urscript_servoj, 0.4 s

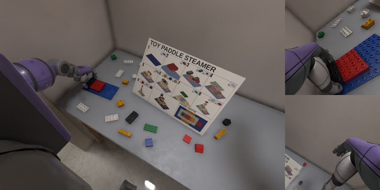R joints 131 44 -62 95 -100 107 -133, 494 -192 600, 0 0 -100, 100 0 0, 96, tips 15 -12 123, 21 106 124, 4 106 125, -13 107 122. L joints 14 64 -12 73 73 -29 -9, 410 549 31, -1 3 -100, -99 -10 1, 57, tips 16 -10 124, 24 -83 125, 6 -83 124, -10 -43 56. Torso joints 475. Base. Head 30 55. Camera 127 36 613, 50 29 -82, 50 -87 0
servoj([2.2934, 0.7640, -1.0788, 1.6645, -1.7533, 1.8745, -2.3198]) # right
rq_move(0) # right
set_thumb([0.015, -0.012, 0.123]) # right
set_index([0.021, 0.106, 0.124]) # right
set_middle([0.004, 0.106, 0.125]) # right
set_ring([-0.013, 0.107, 0.122]) # right
servoj([0.2407, 1.1165, -0.2157, 1.2661, 1.2748, -0.5022, -0.1568]) # left
rq_move(102) # left
set_thumb([0.016, -0.010, 0.124]) # left
set_index([0.024, -0.083, 0.125]) # left
set_middle([0.006, -0.083, 0.124]) # left
set_ring([-0.010, -0.043, 0.056]) # left
set_torso([0.475])
set_base([0.000, 0.000, 0.0000])
set_head([0.5244, 0.9592])

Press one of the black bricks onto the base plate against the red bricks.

servoj([2.2925, 0.7632, -1.0796, 1.6640, -1.7540, 1.8739, -2.3197]) # right
servoj([0.2521, 1.0998, -0.2238, 1.2442, 1.2820, -0.4961, -0.1823]) # left
rq_move(141) # left
set_thumb([0.019, -0.048, 0.115]) # left
set_index([0.022, -0.065, 0.122]) # left
set_middle([0.006, -0.065, 0.121]) # left
